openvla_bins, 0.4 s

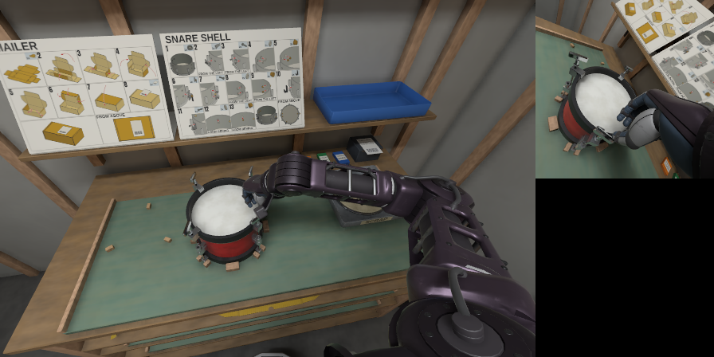R -30 70 562, 0 68 73, -70 -52 49, 16, tips 13 25 105, 20 54 106, 5 54 105, -8 33 55, -18 33 49. Base. Head -22 46. Camera 707, 0 -70 -72

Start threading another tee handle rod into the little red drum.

118 76 170 145 89 74 52 128 128 128 128 128 128 128 128 128 128 128 128 128 128 128 128 128 128 128 128
